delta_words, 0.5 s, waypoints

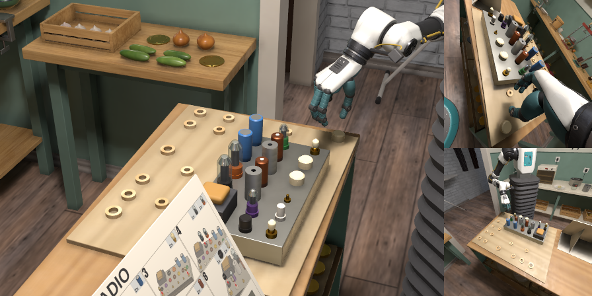R 255 770 1354, 0 100 -1, -89 0 -45, 40, tips 15 19 124, 24 75 125, 6 75 125, -10 41 66, -22 40 59. Base. Camera 882, 0 53 85, 100 0 0

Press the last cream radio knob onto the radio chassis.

R right 30 down 44 away 60 cw 21 close 1t500500500i501500500m499500500r500500499l500500500 B500500500
